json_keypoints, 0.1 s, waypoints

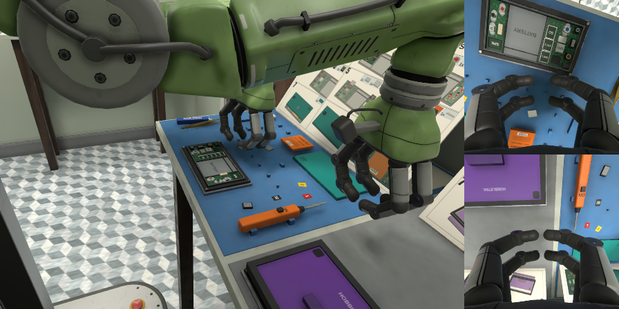R 456 -266 84, 0 0 -100, 0 100 0, 6, tips 18 -11 131, 18 11 131, -18 11 130, -18 -11 131. L 403 27 24, -17 0 -99, -23 97 4, 21, tips 19 19 131, 18 -19 131, -18 -19 131, -18 19 130. Base. Camera 147 -485 350, 36 77 -53, 92 -39 6
{"right": {"points": [456.3, -266.1, 204.4, 456.1, -278.8, 84.4, 456.1, -253.2, 84.4], "thumb": [18.5, -11.0, 130.5], "index": [18.4, 10.6, 130.7], "middle": [-18.4, 11.1, 130.4], "ring": [-18.4, -11.2, 130.5]}, "left": {"points": [423.6, 27.9, 141.7, 398.2, 47.5, 24.3, 407.6, 7.2, 22.8], "thumb": [18.7, 18.7, 130.8], "index": [18.4, -18.7, 130.7], "middle": [-18.4, -18.7, 130.6], "ring": [-18.4, 18.8, 130.5]}, "base": [0.0, 0.0, 0.000]}

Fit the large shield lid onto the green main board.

{"right": {"points": [454.9, -265.3, 204.8, 454.8, -278.7, 84.8, 454.9, -252.9, 84.7], "thumb": [18.5, -11.1, 130.5], "index": [18.4, 10.9, 130.9], "middle": [-18.4, 11.1, 131.1], "ring": [-18.4, -11.3, 130.5]}, "left": {"points": [464.9, 22.5, 141.6, 436.8, 41.2, 24.5, 450.5, 1.2, 22.5], "thumb": [18.7, 19.4, 130.8], "index": [18.4, -19.4, 130.6], "middle": [-18.4, -19.4, 130.7], "ring": [-18.4, 19.5, 130.6]}, "base": [-0.3, -0.1, 0.000]}
